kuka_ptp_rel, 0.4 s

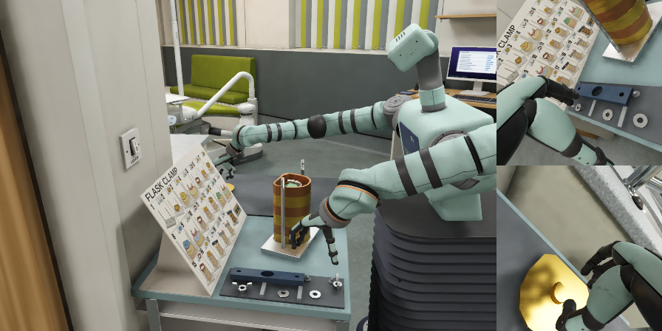R joints 78 41 -49 53 68 -70 55, 750 -255 813, 0 0 -100, 99 -12 0, 24, tips 13 14 91, 14 64 91, 6 37 62. L joints 42 123 -46 116 152 -39 -36, 438 400 919, 0 0 -100, -77 64 -1, 81, tips 13 10 103, 18 -89 104, 3 -90 105. Torso joints 158. Base. Camera 500 1138 1396, 10 -93 -35, -100 -9 -4

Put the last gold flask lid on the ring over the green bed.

R: PTP_REL {A1 -1.26, A2 -1.27, A3 -0.34, A4 -1.96, A5 -1.68, A6 2.98, A7 -1.18}
R: GRIP(23.9)
